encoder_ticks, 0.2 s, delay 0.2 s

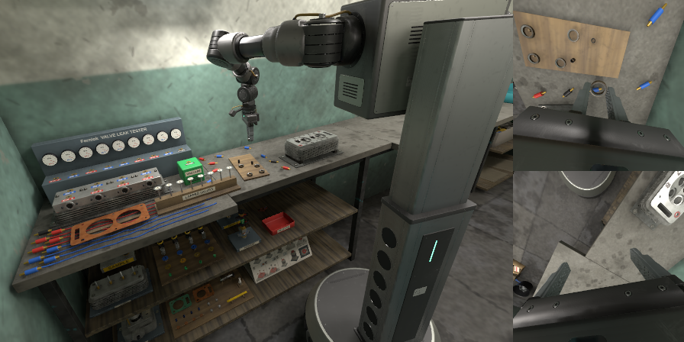R joints 123 35 -127 123 -62 14 -158, 450 -261 1103, 0 0 -100, 48 88 0, 110. L joints 92 37 -121 82 -60 4 48, 569 359 924, 2 1 -100, 100 3 3, 29. Torso joints 839. Base. Camera -598 596 1341, 87 -19 -45, -24 -97 -6
3447,2444,607,3451,1343,2205,246,110,3095,2473,672,2983,1366,2096,2590,29,839,0,0,2048

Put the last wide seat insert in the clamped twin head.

3444,2445,605,3450,1345,2201,245,110,3082,2386,726,3089,1332,1994,2818,23,840,0,0,2048
